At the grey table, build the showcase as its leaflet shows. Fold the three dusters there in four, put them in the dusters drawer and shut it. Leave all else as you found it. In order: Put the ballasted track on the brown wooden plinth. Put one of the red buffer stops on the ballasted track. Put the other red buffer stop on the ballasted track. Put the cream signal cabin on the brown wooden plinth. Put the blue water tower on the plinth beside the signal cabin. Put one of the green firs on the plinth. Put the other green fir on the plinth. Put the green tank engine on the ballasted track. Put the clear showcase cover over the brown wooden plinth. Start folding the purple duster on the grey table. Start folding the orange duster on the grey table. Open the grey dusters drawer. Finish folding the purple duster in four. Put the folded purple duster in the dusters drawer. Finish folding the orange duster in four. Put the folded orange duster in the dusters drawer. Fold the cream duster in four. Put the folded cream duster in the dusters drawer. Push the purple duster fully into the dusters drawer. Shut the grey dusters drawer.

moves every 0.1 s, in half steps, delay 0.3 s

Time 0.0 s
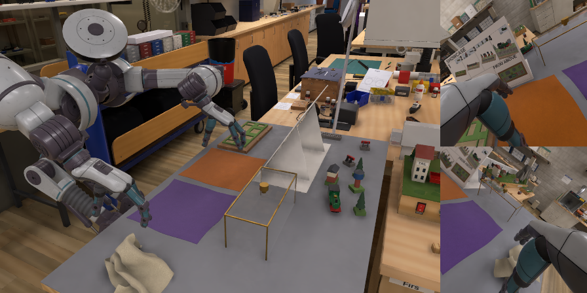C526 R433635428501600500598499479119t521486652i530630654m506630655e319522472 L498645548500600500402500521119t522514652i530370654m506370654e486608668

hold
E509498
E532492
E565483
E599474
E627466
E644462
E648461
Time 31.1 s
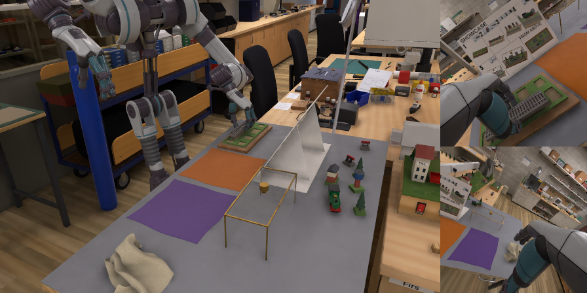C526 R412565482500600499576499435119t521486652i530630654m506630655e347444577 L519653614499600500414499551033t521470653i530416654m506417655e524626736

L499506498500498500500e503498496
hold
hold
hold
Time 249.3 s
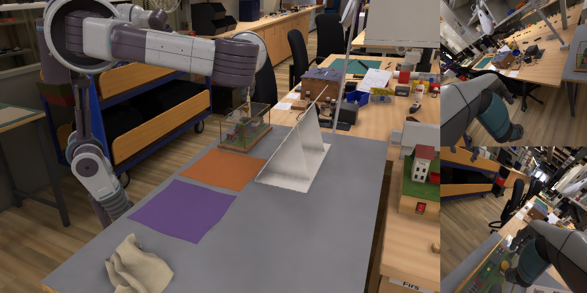C526 R526614607501600502534498594044t521526653i534591654m509591654e506549467 L449598710500600500409500457035t521480653i521404655m509446593e312536724

B477498441
B474498434
B471498428
B470498422
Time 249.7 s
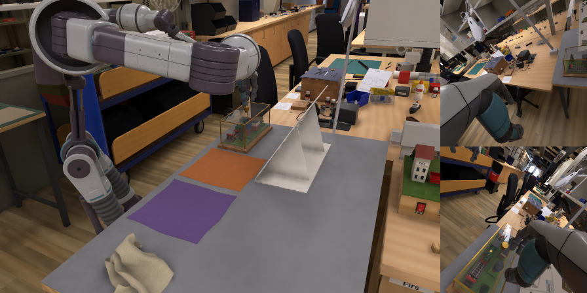C526 R524614586501600502544498590044t521526653i534591654m509591654e486549447 L460598697500600500405500468035t521480653i521404655m509446593e328536727

B468498418
B467498416
B467498416
B468498416
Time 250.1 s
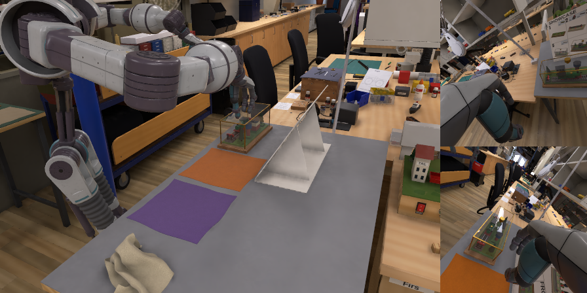C526 R513614543501600502564498577044t521526653i534591654m509591654e447549419 L477598666499600500400499491035t521480653i521404655m509446593e354536728

B468498418
B470497422
B472497427
B474498434
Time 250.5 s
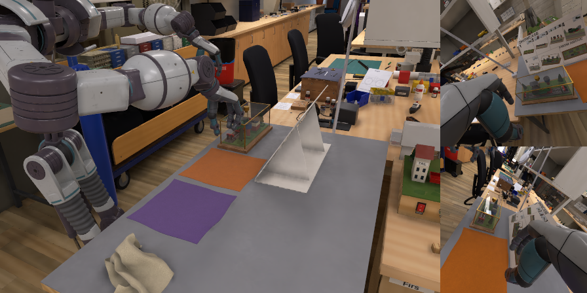C526 R496614509502600502579498562044t521526653i534591654m509591654e398549400 L486598637500600500401499513035t521480653i521404655m509446593e382536722

B477498441
B481498450
B485498460
B488499471
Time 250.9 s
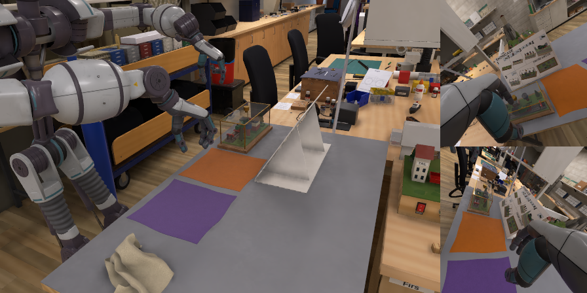C526 R472614480502600501590498544044t521526653i534591654m509591654e357549393 L488598607500600501405499532035t521480653i521404655m509446593e403536712

B492499481
hold
hold
hold
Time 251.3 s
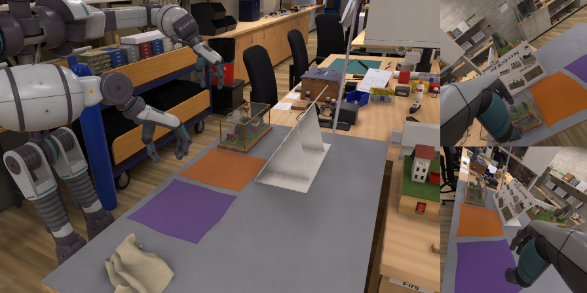C526 R457614467502600501594498534044t521526653i534591654m509591654e337549393 L487598592500600501409500542035t521480653i521404655m509446593e412536706

hold
hold
hold
hold
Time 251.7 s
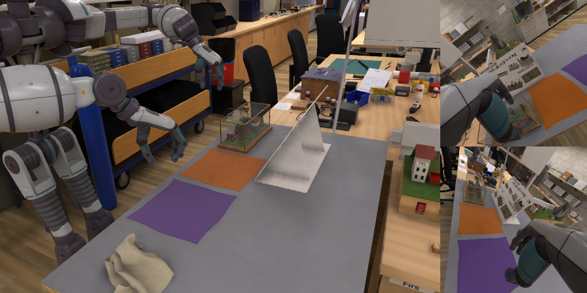C526 R457614467502600501594498534044t521526653i534591654m509591654e336549393 L487598591500600500410500543035t521480653i521404655m509446593e412536706

hold
hold
hold
E509501
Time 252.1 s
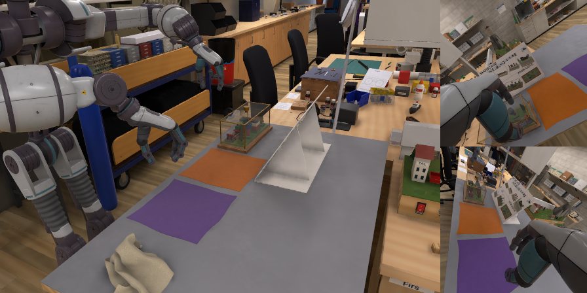C526 R456614466502600501594498534044t521526653i534591654m509591654e336549393 L487598591500600500410500543035t521480653i521404655m509446593e412536706

E531503
E560505
E580507
E580507
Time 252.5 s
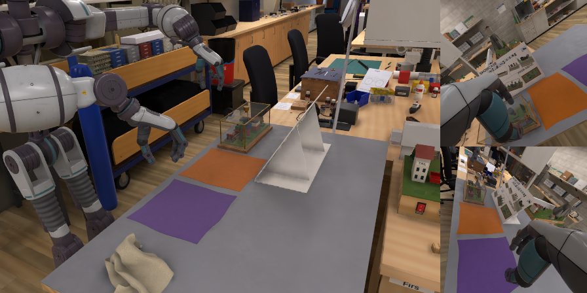C526 R456614466502600501594498534044t521526653i534591654m509591654e336549393 L487598591500600500410500543035t521480653i521404655m509446593e412536706

E557505
hold
hold
hold
